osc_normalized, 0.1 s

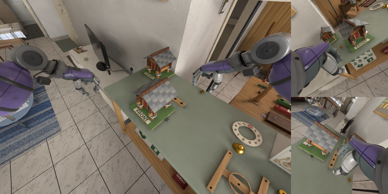R 501 -251 234, 0 0 -100, 75 66 0, 52, tips 15 13 124, 24 80 125, 6 80 125, -10 40 66. L 501 250 200, 0 0 -100, -65 76 0, 24, tips 15 -27 124, 23 -66 125, 6 -66 125, -10 -40 66. Base. Head 0 48. Camera 148 0 553, 67 0 -74, 0 -100 0

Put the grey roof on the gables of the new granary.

done
